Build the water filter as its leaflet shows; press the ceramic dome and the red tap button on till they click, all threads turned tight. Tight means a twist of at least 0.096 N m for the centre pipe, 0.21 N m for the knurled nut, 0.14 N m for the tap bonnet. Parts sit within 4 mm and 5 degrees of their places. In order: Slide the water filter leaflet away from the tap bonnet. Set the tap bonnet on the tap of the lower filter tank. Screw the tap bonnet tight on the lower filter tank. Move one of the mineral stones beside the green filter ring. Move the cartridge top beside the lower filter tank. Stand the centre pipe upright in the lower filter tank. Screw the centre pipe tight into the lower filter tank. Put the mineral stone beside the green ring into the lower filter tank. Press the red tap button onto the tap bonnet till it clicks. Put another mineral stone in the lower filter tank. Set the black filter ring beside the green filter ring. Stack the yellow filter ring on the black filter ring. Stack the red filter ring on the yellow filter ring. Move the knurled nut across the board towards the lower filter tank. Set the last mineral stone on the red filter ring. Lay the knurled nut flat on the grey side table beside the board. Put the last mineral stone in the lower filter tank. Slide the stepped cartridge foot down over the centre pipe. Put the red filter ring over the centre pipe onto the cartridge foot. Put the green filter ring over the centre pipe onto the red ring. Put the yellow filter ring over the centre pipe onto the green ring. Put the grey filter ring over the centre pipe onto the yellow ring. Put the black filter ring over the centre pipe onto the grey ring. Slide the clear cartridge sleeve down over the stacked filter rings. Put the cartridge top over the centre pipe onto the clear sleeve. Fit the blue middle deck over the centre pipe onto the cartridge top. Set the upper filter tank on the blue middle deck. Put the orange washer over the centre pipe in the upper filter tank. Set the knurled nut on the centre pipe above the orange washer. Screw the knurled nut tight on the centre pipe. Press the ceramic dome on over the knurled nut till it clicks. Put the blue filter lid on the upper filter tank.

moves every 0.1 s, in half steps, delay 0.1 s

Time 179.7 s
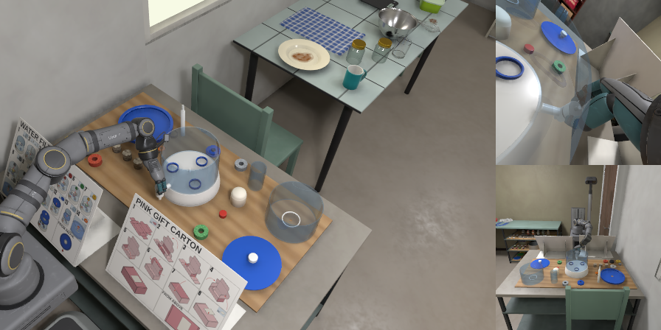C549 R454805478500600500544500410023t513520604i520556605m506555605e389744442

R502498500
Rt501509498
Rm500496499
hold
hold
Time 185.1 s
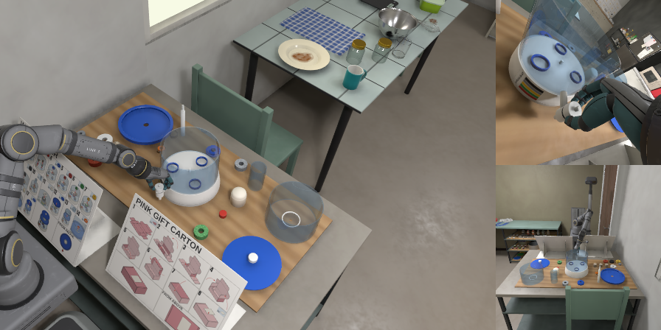C549 R455805478500600500596500527023t512520604i520555605m506555605e377713433

R502498498500564500500
R502498498500590500500
R500498498500608500500
R500498498500618498500
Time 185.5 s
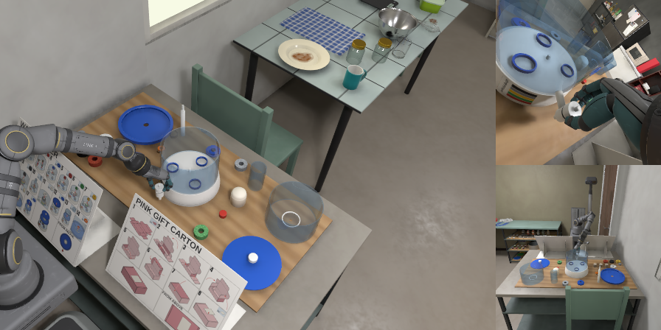C549 R455805478499600500600501494023t512519604i521555605m505555605e372720437

R500498500500622498500
R500500498500624498500
R498500498500616500500
R498500498498598500500
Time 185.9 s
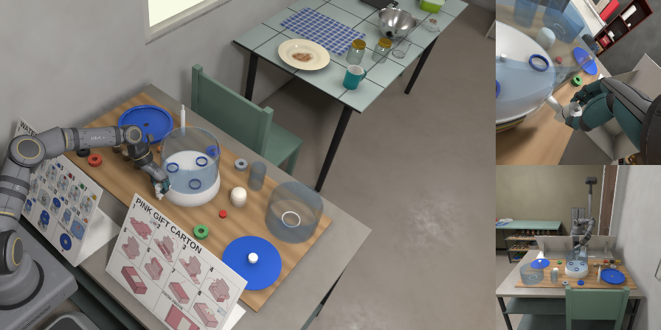C549 R455805478500600501575500434022t511519604i521554605m505555605e374735443

R498498498498572500500
R500498498498544500500
hold
hold
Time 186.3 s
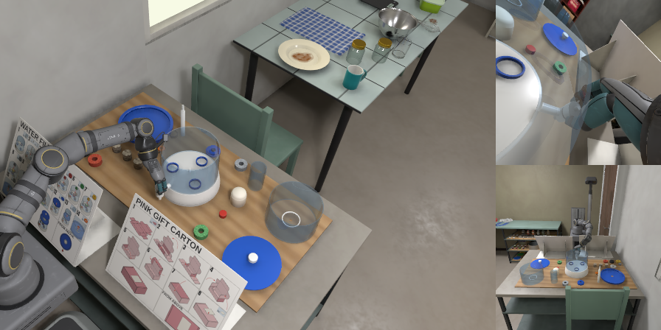C549 R454805478501600500545499411022t511520604i521555605m505555605e388744443

Rt504517496m500493498
hold
hold
R502500500502498502500t502509498i499495499m500496499
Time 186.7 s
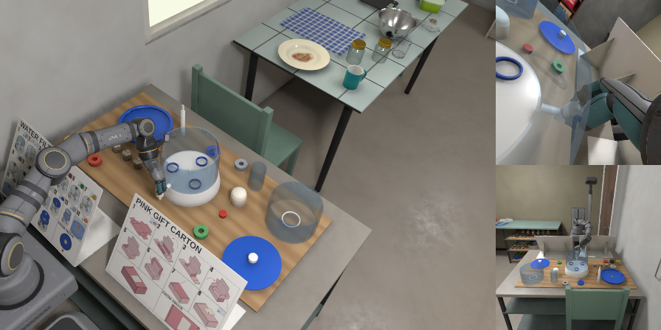C549 R454805478500600500544499410022t512520604i521555605m505555605e389744442

R502500500502496500500t499500500i500499500m500500499
Rt500499500i500501500m500501500
R500500500500494500500t500499500i500501500m500502500
R500498500500478500500t500498500i500502500m500502500
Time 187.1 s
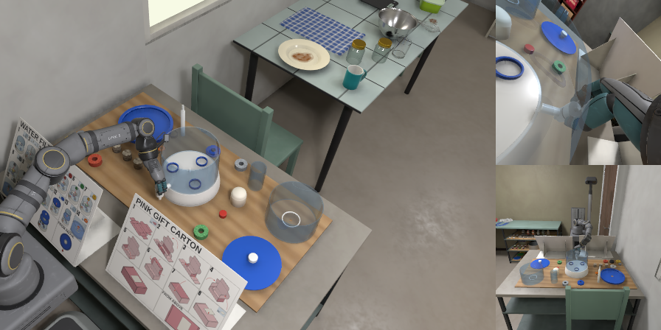C549 R454805478500600500545500411026t511518605i521556606m505556605e389744442

R502498500500454500500t500497500i500503500m500503500
R502498500500424500500t500494500i499509499m500507500
R502498498500402500500t501497500i499507500
R500498498500386500500i499505500
